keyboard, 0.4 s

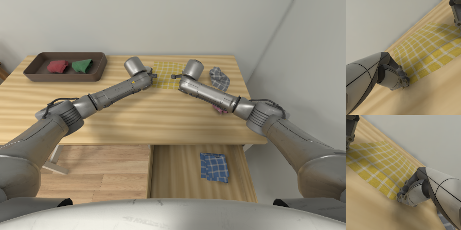R 73 621 628, -1 100 2, 1 -2 100, 0, tips 17 42 135, 24 50 134, 6 54 136, -11 51 132. L -137 621 645, 0 100 2, -12 2 -99, 0, tips 17 -43 135, 24 -52 135, 6 -55 137, -12 -52 132. Base. Head 0 56. Camera 1459, 0 83 56, 100 0 0

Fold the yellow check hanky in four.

R> r12 s12 q1 L> a2 r13 s14 k1 q1
